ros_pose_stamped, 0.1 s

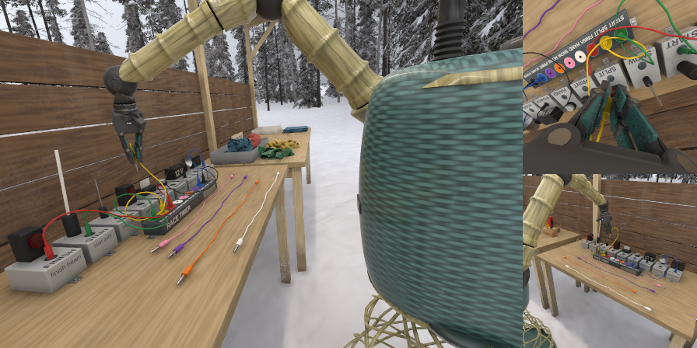R 883 -95 243, 19 -16 -97, 62 78 0, 12. Base. Camera 251 591 368, 28 -92 -26, -96 -26 -9
pose: {position: {x: 0.8830, y: -0.0947, z: 0.2432}, orientation: {x: 0.327, y: 0.937, z: -0.043, w: 0.117}}
gripper: {position: 0.0124}
base: {forward: 0.0000, left: 0.0000, turn_left: 0.000}

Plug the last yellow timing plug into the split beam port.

pose: {position: {x: 0.9069, y: -0.1090, z: 0.2089}, orientation: {x: 0.286, y: 0.937, z: -0.061, w: 0.192}}
gripper: {position: 0.0000}
